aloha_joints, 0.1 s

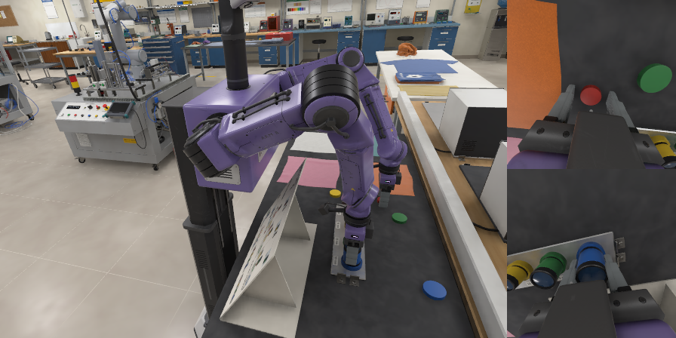R joints 123 8 26 115 -59 -33 82, 401 -119 848, 0 0 -100, -1 -100 0, 47. L joints 111 24 25 93 -50 -42 53, 503 227 814, 0 0 -100, -1 -100 0, 61. Torso joints 797. Base. Camera 369 -780 1502, -31 81 -50, 95 31 -7
[1.936, 0.411, 0.431, 1.625, -0.879, -0.737, 0.933, 0.65, 2.141, 0.137, 0.458, 2.005, -1.031, -0.573, 1.438, 0.50, 0.797, 0.000, 0.000, 0.000]

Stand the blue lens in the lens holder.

[1.935, 0.411, 0.431, 1.624, -0.879, -0.737, 0.932, 0.59, 2.142, 0.135, 0.457, 2.008, -1.033, -0.570, 1.440, 0.71, 0.797, 0.000, 0.000, 0.000]
